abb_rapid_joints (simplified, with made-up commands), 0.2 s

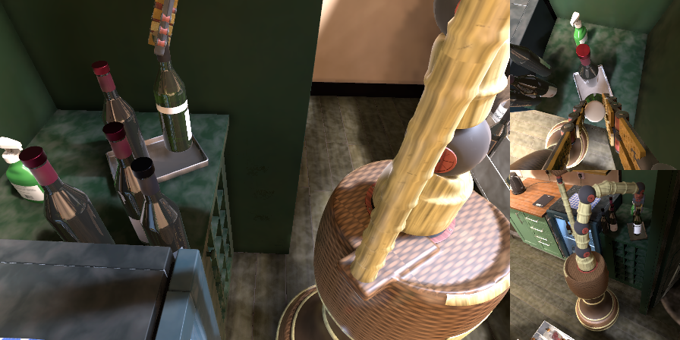R joints -26 10 1 101 20 55 124, 534 333 1240, 11 36 -93, 95 -30 -1, 31. Torso joints 251. Camera -169 503 1545, 61 -35 -71, -51 -86 -1
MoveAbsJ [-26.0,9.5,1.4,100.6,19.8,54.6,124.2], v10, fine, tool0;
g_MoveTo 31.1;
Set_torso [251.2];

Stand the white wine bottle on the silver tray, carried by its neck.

MoveAbsJ [-25.9,10.3,1.3,99.6,20.1,54.4,124.0], v50, fine, tool0;
g_MoveTo 27.7;
